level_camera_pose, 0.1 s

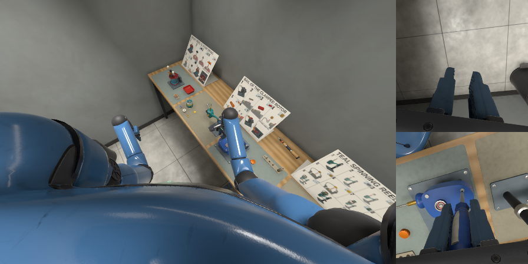R 157 758 391, 0 100 0, -49 0 87, 24. L -410 804 383, 0 100 0, -95 0 -31, 23. Base. Camera 936, 0 88 48, 100 0 0
R539689348500600500451500587024 L397701346500600500405500469023 B500500500

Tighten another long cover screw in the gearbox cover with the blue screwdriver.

R539689348500600500415500553000
